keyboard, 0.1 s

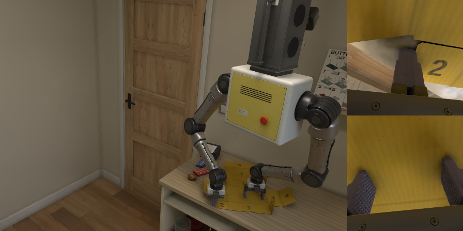R 528 1061 1424, 0 100 0, 100 0 -8, 89. L 288 1063 1351, -1 100 0, 100 1 -8, 0. Base. Camera 1076, 2 38 93, 100 -6 0

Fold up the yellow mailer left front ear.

L> r3
